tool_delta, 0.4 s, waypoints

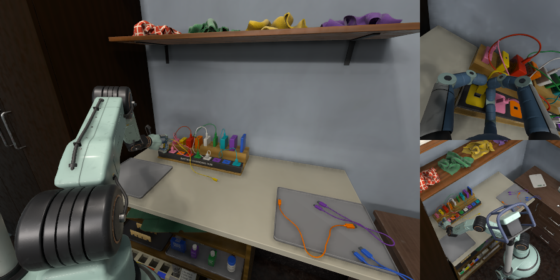R -261 462 1031, 43 39 82, 90 -7 -44, 5, tips 0 -15 132, 1 2 132, -12 8 132. Base. Camera 551, 0 40 92, 100 0 0

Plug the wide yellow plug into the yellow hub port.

R495502504500500500495t500504498i498498497m503498498 B500500500
